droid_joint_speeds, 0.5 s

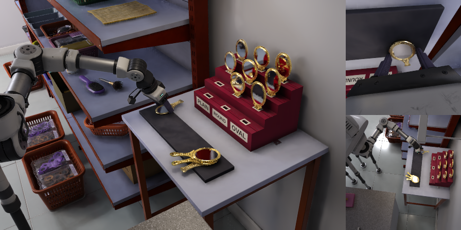R joints -87 104 100 105 100 58 129, 735 333 31, 41 20 -89, -45 89 -1, 67. Torso joints 543. Base. Camera 561 -805 738, 15 82 -55, 97 -23 -8

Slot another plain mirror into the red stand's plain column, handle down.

[-0.02, 0.08, -0.12, -0.01, -0.11, 0.06, -0.09, 0.47, 0.000, 0.000, 0.000, 0.000]
